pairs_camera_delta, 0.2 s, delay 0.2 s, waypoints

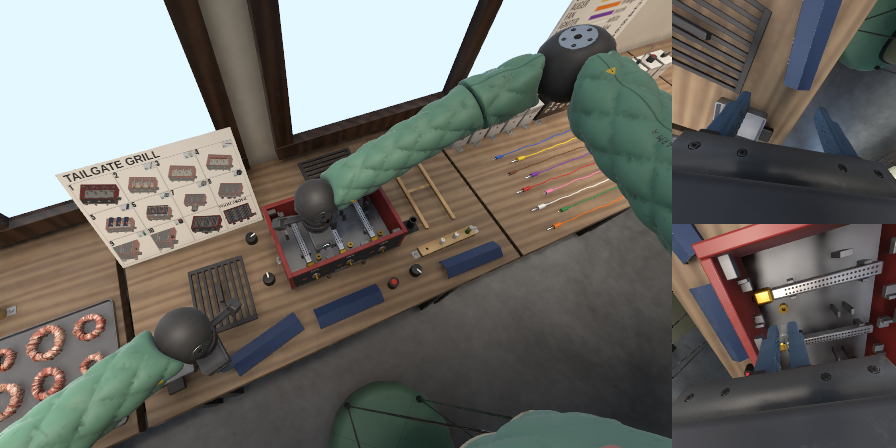R -48 50 826, -3 47 88, -40 -82 42, 11. L -263 281 715, -4 47 88, 60 72 -35, 80. Base. Camera 905, 4 -47 -88

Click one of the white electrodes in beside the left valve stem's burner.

R: position x=+0 y=+25 z=+48 rotation rx=+0.1 ry=-0.2 rz=+0.3 grip=-11 | L: position x=+1 y=+0 z=+0 | base forward=+0 left=+0 turn_left=+0.0
